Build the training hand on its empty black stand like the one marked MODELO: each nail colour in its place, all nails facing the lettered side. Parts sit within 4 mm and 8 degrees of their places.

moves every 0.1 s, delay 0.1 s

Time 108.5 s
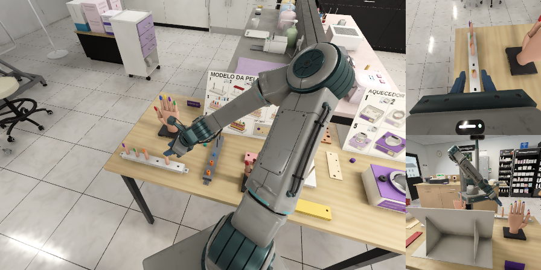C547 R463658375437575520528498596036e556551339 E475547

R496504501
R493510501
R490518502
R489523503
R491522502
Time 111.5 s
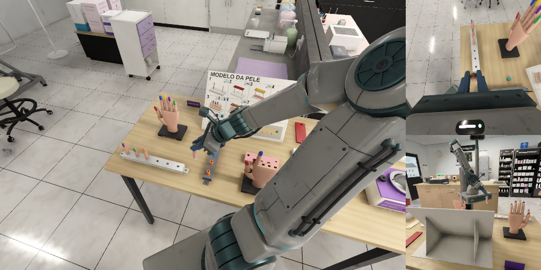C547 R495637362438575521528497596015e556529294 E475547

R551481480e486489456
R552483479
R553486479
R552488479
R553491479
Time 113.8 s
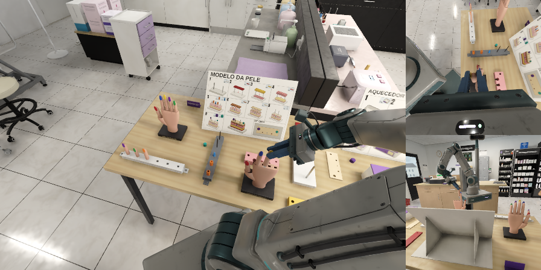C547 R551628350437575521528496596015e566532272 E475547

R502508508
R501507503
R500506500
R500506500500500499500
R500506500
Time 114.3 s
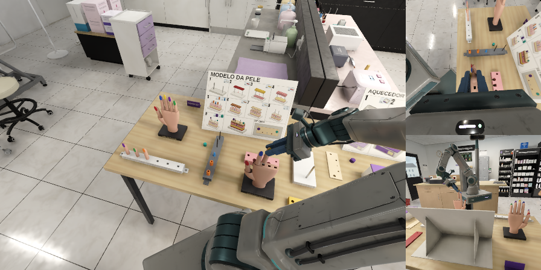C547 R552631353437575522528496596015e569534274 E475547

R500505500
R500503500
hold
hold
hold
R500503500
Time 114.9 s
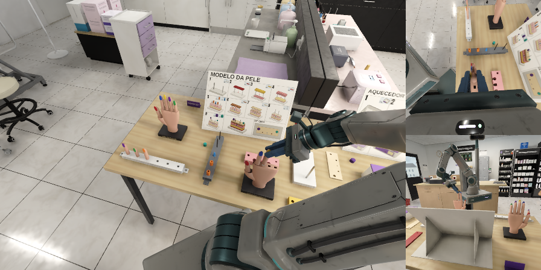C547 R552633353438575522528496596015e570535274 E475547

R499506500e508505499
R499507500e508506499
R500505499500500500515
R500503500
R500501500
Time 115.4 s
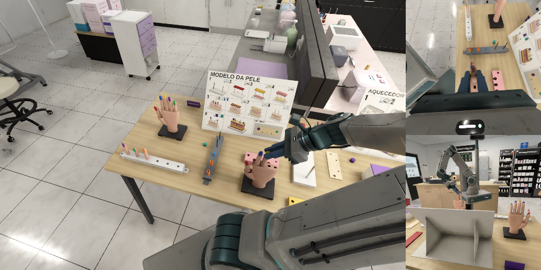C547 R552636353438575521528496596030e573536274 E475547

hold
R500498500
R500491500
R497484501
R483482504
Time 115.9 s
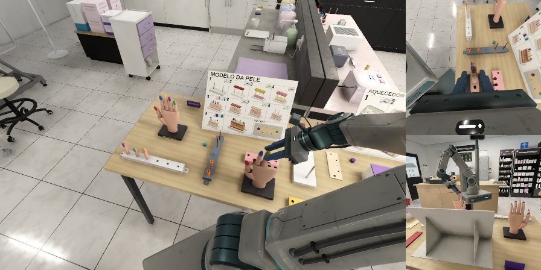C547 R552633353438575522528496596030e570535273 E475547

R467485509
R455496513500500501500
R449506515e496497514
R446511515e502501518
R445512515500500501506
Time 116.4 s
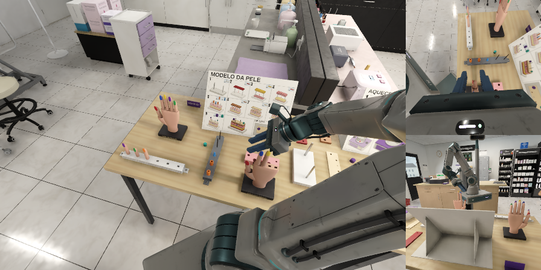C547 R532631358437575521528496596030e564531280 E475547

R445513515
R445513515
R446512515
R445512515
R445513515
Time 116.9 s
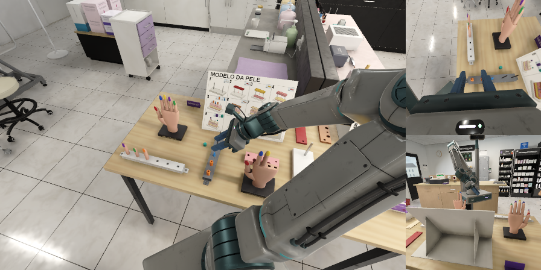C547 R504637366437575521528496596036e564533297 E475547

R445513515
R445513515500500501500
R445513514
R446513515
R445513515
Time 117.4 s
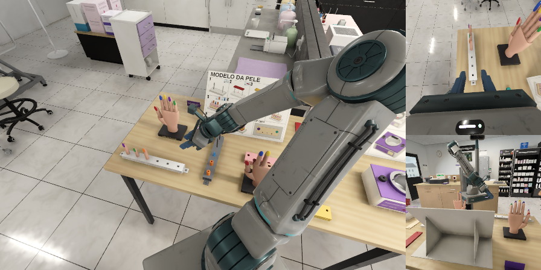C547 R475644373436574521527497596036e557539322 E475547

R445513515
R445514515499501500500
R446514515
R445513514500500500500
R446513514
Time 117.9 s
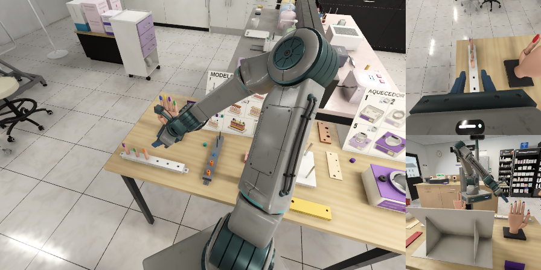C547 R447651381436574520528498596036e538547342 E475547

R446513514
R447513515
R450512514
R461509511
R475506507
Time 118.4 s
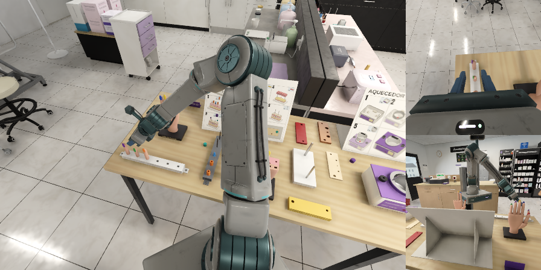C547 R420657388436574520528498596036e514553351 E475547

R488503504
hold
hold
hold
hold
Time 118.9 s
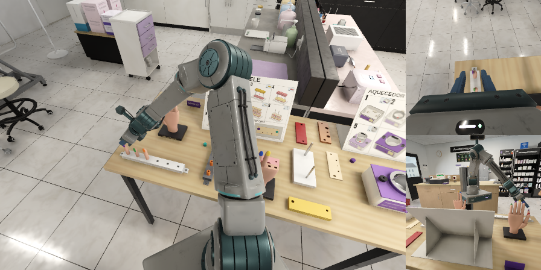C547 R415658389436574521528497596036e511555351 E475547

R497505501
R494512503
R490521505
R489526505
R491524504
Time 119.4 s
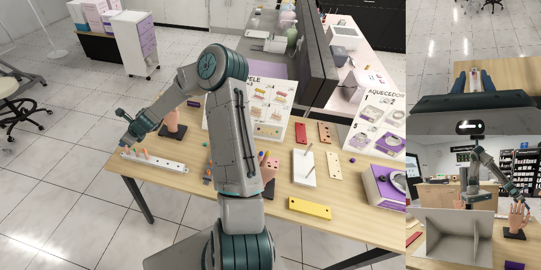C547 R412664391436574520528497596036e509562357 E475547

R495517502
R498509500
hold
hold
hold
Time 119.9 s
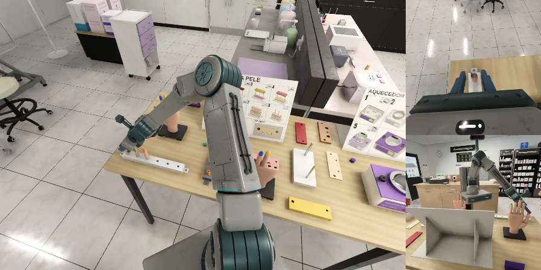C547 R410671391436574521528497596036e508567360 E475547

R500500500500500500464
hold
hold
hold
hold
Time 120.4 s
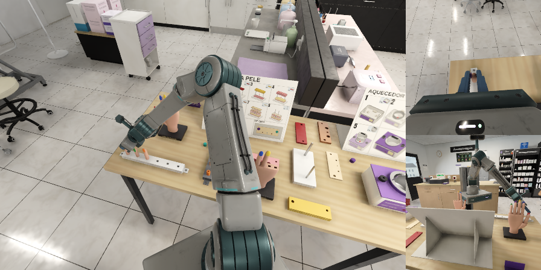C547 R410671391436574521528497596014e508567360 E475547

hold
R500491500
R501481500
R506467498
R512456495
R519449493
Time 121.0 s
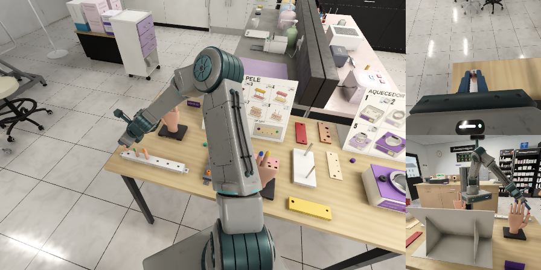C547 R413658390436574521528497596014e508555351 E475547

R524449491
R527451491e516461459
R530454490e519465458
R535458488e521469457
R539463485e522472455
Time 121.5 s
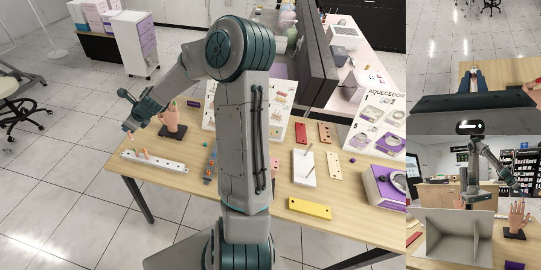C547 R428634385436574521528497596014e516535329 E475547

R544470484e522476456
R548476483e519479455
R551482482e514482455
R552486482e505485454
R552488482500499501500
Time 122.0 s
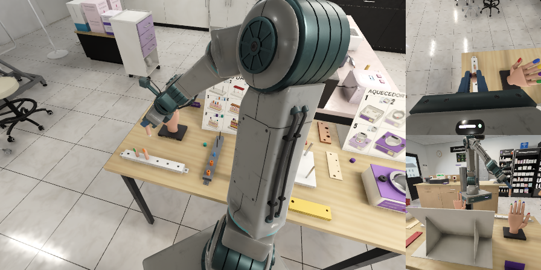C547 R453622376437574521528497596014e524524305 E475547

R552488481
R552488481
R552489481
R553490482
R554490482
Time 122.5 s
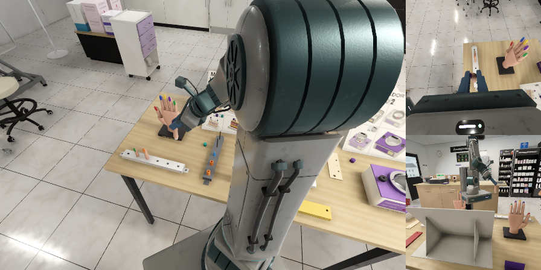C547 R480616366436574521528497596014e516520284 E475547

R554492481
R554496481
R554500481
R555503481500500499500
R555507481
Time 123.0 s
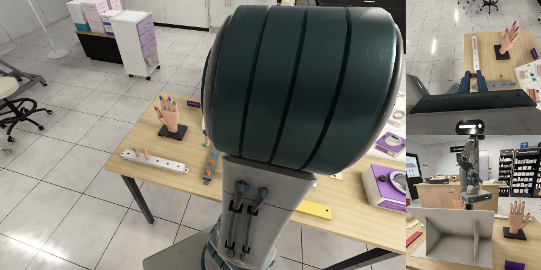C547 R507614357436573521528497596014e514520280 E475547

R554510481
R553514481
R553516481
R552518481499499499500
R552519482
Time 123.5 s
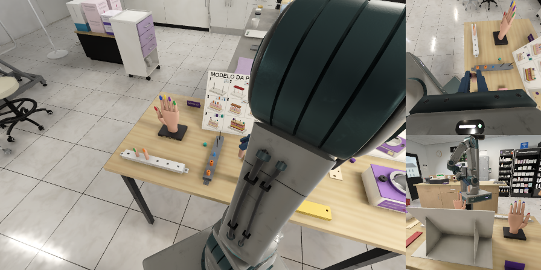C547 R534620347436574521528497596014e526520286 E475547

R551520482
R548519483
R537514486
R524509491
R511505496
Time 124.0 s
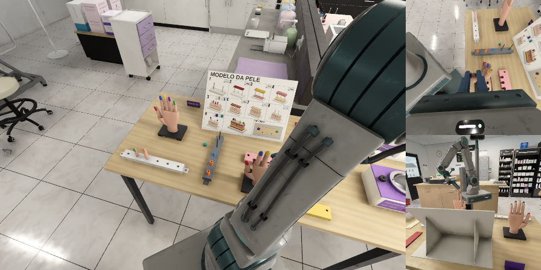C547 R554628340436574521528497596014e541523290 E475547

hold
R501500500
hold
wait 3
R501500508e506501500
R502500517
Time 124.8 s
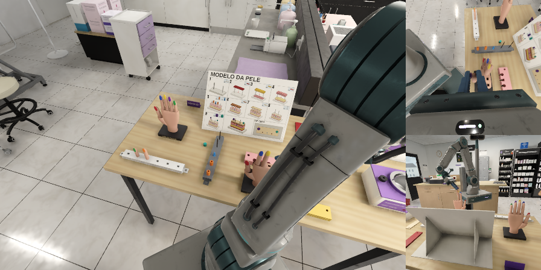C547 R556628340436574521528497596014e543524291 E475547

R504502523
R504505524
R503506520501501500500
R502507515
R501507508
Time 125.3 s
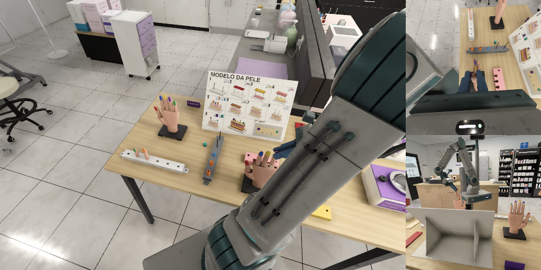C547 R557630350436574521528497596014e549526295 E475547

R500507503
R500506500
R500506499
R500506500
R500505500
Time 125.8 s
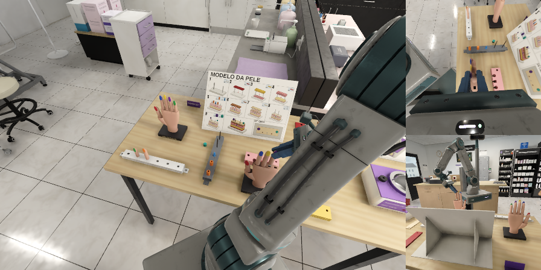C547 R557634352436574521528497596014e552527297 E475547

R500503500
hold
hold
hold
R500503500
R500506500
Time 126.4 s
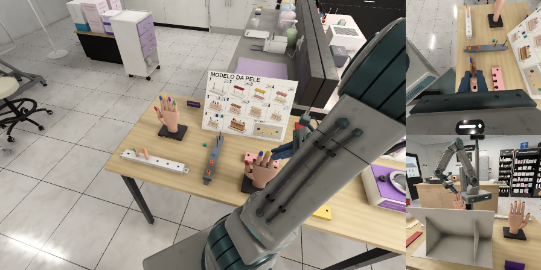C547 R557635352436574521528497596014e553528297 E475547

R500507500
R500505500500500500516
hold
R500501500
hold
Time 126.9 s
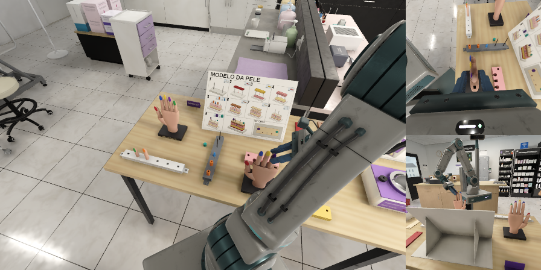C547 R557637352436574521528497596030e554529298 E475547

R500499500
R500492500
R498484500
R486479504
R471480508
R457489512
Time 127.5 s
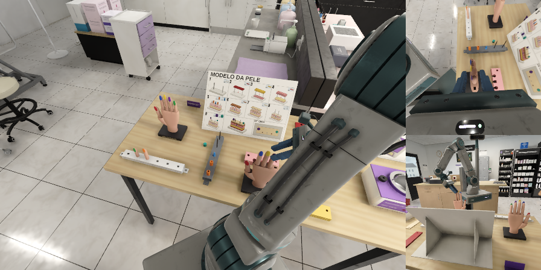C547 R554631353436574522528497596030e546525295 E475547

R450499514
R447505514
R447506514500500501506
R447506514
R447507515
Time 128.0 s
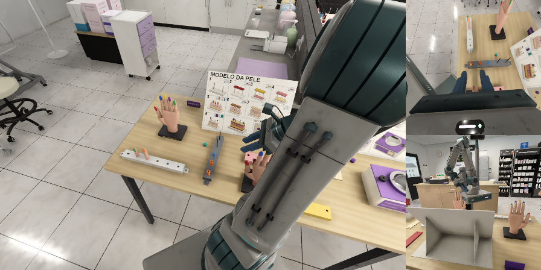C547 R528631360436574521528497596036e536523296 E475547

R447509515
R447510515
R448510514e499503512
R448511514e502505516
R448512514
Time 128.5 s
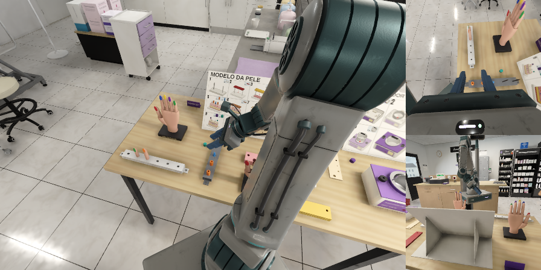C547 R500636367436574521528497596036e534524302 E475547

R447512515
R448512515
R449513515
R449514514
R448515514
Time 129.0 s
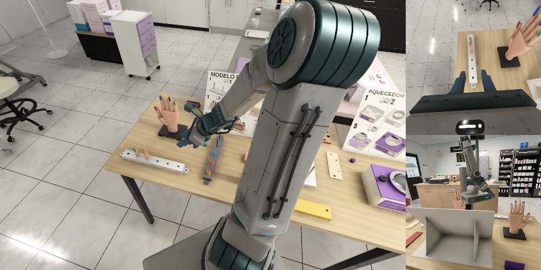C547 R473643374436574521528497596036e534530318 E475547

R448516514e499522542
R449516515500501500500e498526543
R450517515
R450517515500500500500e481526538
R451517515e465520529
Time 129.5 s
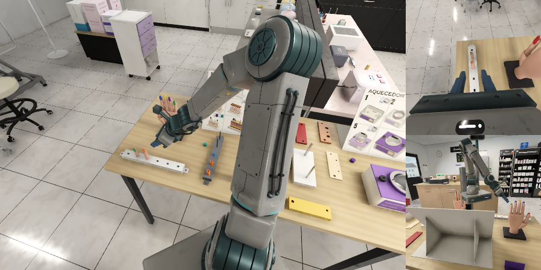C547 R446652381436574521528498596036e530543339 E475547

R454515514e457515520
R465512510e465511513
R478507508
R490503505
hold
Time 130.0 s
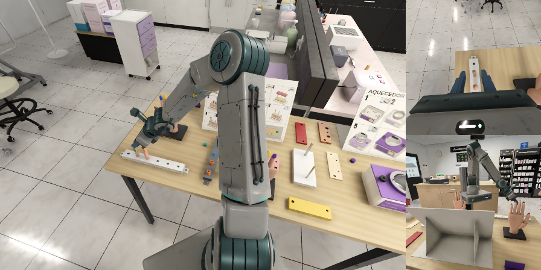C547 R428658386436574520528498596036e515548346 E475547

hold
hold
hold
R499505501
R497511501
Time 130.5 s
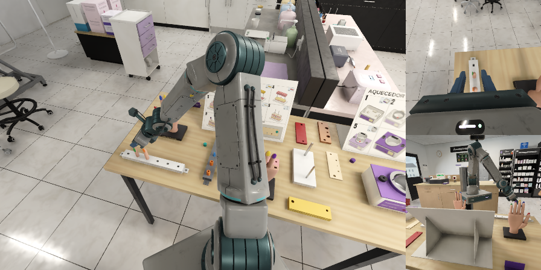C547 R428659386436574521528497596036e514548346 E475547

R493519502
R490525503
R491528503
R493527503
R496520501
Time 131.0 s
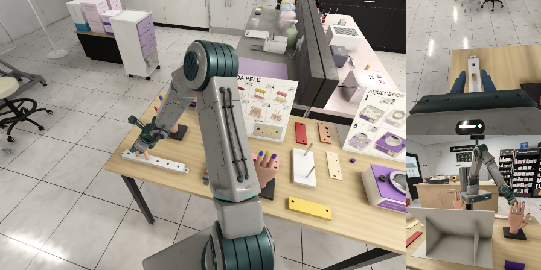C547 R424671387436574520528498596036e501554349 E475547

R497514501
R499507500
hold
hold
hold
R500500500500500500464
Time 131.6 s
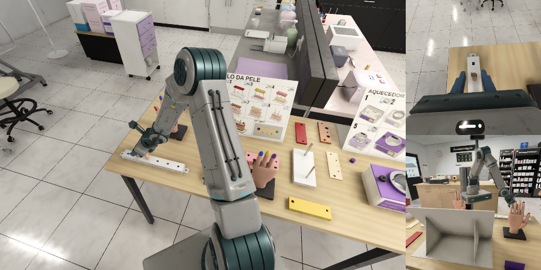C547 R423675388436574521528498596036e497556350 E475547

hold
hold
hold
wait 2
R500492500
R500482499
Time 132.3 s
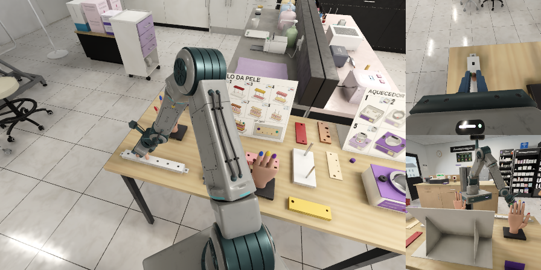C547 R423675387436574521528498596013e498556350 E475547

R503468495
R506457490e532475484
R510451484e542474481
R512451480e550479483
R512456480
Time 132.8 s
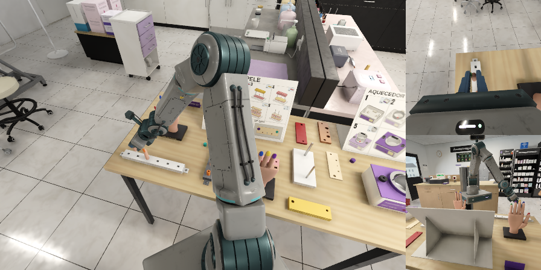C547 R426655383436574521528497596013e515544341 E475547

R511459482
R514459482499500501500
R518457479
R524457476
R530460476
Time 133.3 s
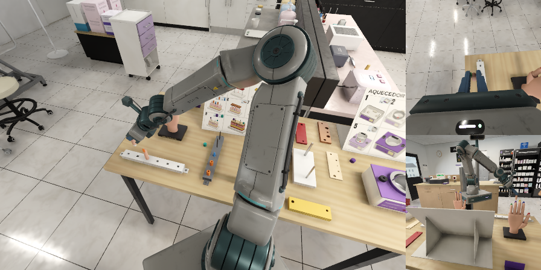C547 R434633372436574521528497596013e545544336 E475547

R536465478
R541471479499500501500
R545477479
R548482480
R550485481
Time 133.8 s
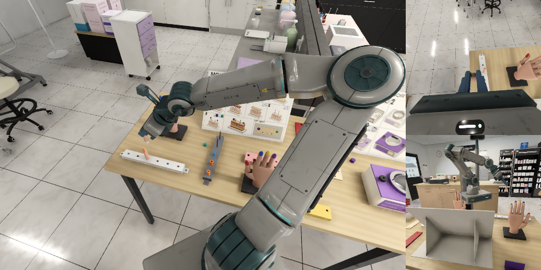C547 R455617361436574522529497596013e576551321 E475547

R551487482
R551487482
R551488481
R551489482e540544459
R551491482e535545457
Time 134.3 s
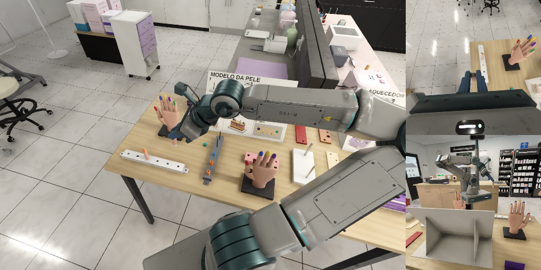C547 R481611351437574522529497596013e601572302 E475547

R552493483499499501500e529547457
R553497485
R554503487
R554507488e512541452
R553512490e507538452
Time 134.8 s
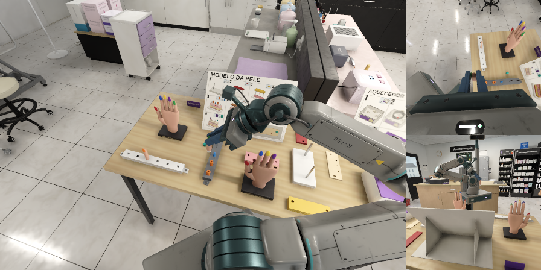C547 R509609343436574521529497596013e613596278 E475547

R552516492e504541459
R551520494
R550524496
R549526497
R549527497
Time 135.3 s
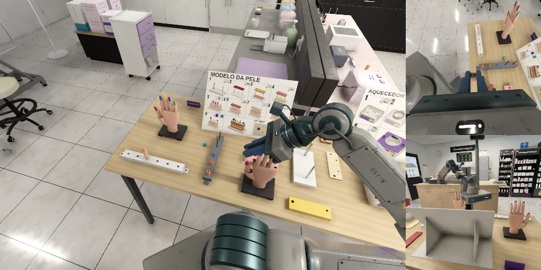C547 R535619340436574521528497596013e613618259 E475547

R549527498
R547526497
R539523498
R528517499
R516510500
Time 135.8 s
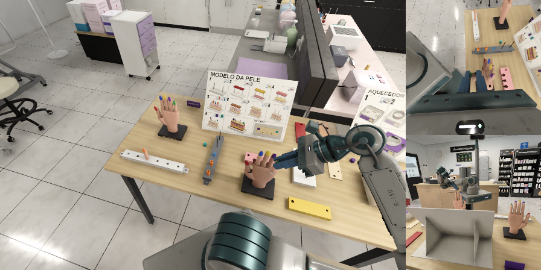C547 R558631339436574521528498596013e609630251 E475547

hold
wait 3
R500500500
hold
hold
R502500508
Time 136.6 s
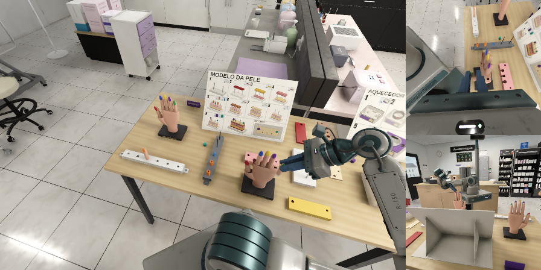C547 R561632339436574521528498596013e609630250 E475547

R503500516e505500515
R504502522e506500520
R504505522e505500519
R504507518e503501515
R503508514
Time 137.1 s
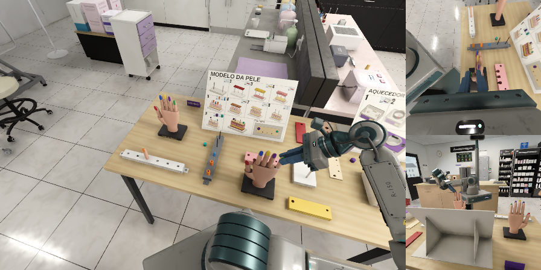C547 R563633347436574520528498596013e611630259 E475547

R502507508
R500507502
R500507500
R500506500
R500505500500500499500
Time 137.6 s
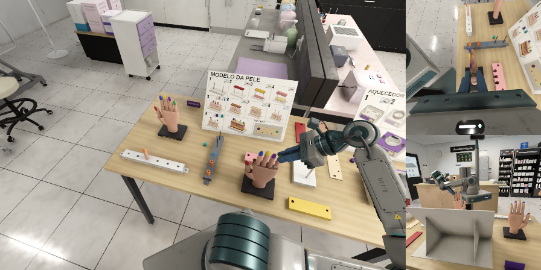C547 R564637350436574521528498596013e611632260 E475547

R500505500
hold
hold
hold
R500503499
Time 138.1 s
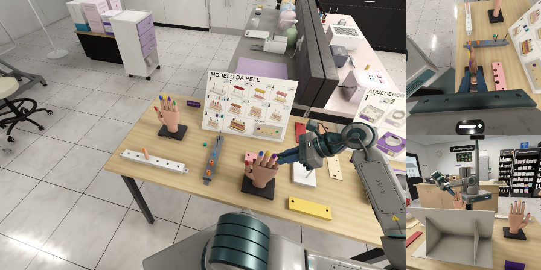C547 R564639350436574521528497596013e611633260 E475547

R500506499e499498495
R500507500e500493493
R500505500500500500517e500492493
Re500496496
R499503501
